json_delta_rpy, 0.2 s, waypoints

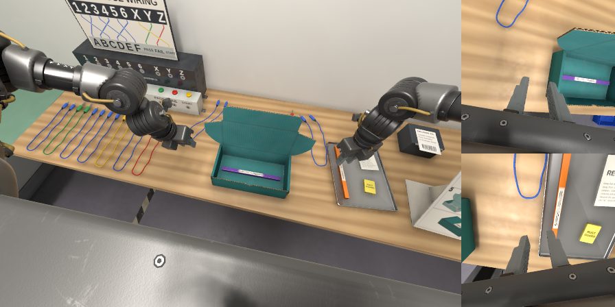R 542 -310 128, 0 0 -100, 39 -92 0, 28. L 473 234 179, 34 -21 -92, -7 -98 20, 30. Base. Camera 118 14 742, 52 10 -85, 20 -98 0

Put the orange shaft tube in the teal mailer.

{"right": {"position": {"x": 44.0, "y": -41.2, "z": 0.8}, "rotation": {"roll": 0.2, "pitch": -0.5, "yaw": -16.0}}, "left": {"position": {"x": 0.0, "y": -0.2, "z": 0.0}}}
